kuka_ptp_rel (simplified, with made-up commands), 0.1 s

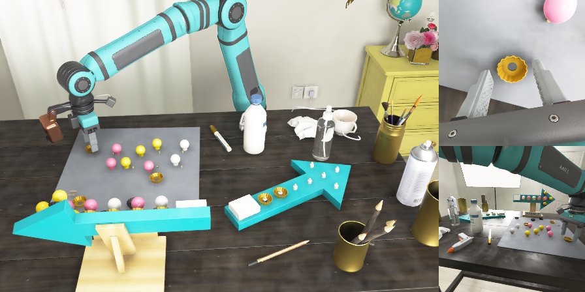R joints 32 11 92 0 77 5, 665 -371 36, 0 0 -100, 60 80 0, 51. Camera 1551 369 834, -75 -27 -60, -33 94 0

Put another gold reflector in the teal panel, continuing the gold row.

PTP_REL {A1 0.00, A2 0.03, A3 0.19, A4 0.00, A5 -0.22, A6 0.00}
